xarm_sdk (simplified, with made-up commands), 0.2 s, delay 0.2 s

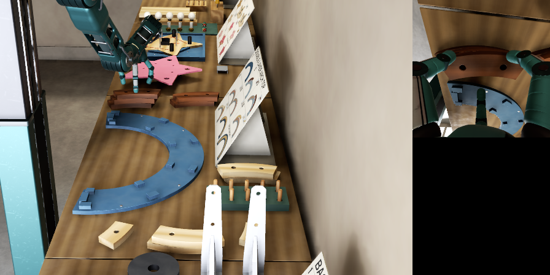R 190 472 937, 0 0 -100, 90 -44 0, 93, tips 0 -55 152, 48 27 153, -48 28 153. Base. Camera 383 -1664 1788, 3 89 -45, 100 -3 2
arm.set_servo_cartesian([189.8, 472.1, 937.0, 179.8, 0.1, 64.0])
arm.set_gripper_position(537)
arm.move_thumb(0.0, -55.1, 152.4)
arm.move_index(47.6, 27.5, 152.6)
arm.move_middle(-47.6, 27.5, 152.6)
base.move(0.0, 0.0, 0.0)

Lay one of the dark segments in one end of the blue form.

arm.set_servo_cartesian([193.3, 477.0, 910.5, 180.3, 0.0, 65.0])
arm.set_gripper_position(356)
arm.move_thumb(0.0, -37.0, 152.4)
arm.move_index(32.6, 18.6, 152.6)
arm.move_middle(-32.7, 18.6, 152.6)
base.move(0.2, 0.0, 0.0)
